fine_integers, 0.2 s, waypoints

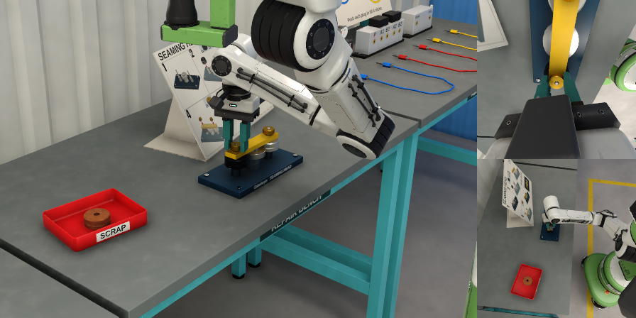R 552 -345 99, 0 0 -100, -100 2 0, 29. Base. Camera 28 1107 797, 30 -85 -43, -94 -34 1
55226,-34506,9867,-21958,22459,-20,2892,0,0,0

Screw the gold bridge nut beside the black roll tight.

55235,-34513,9837,-16347,26824,-19,2102,-2,0,0
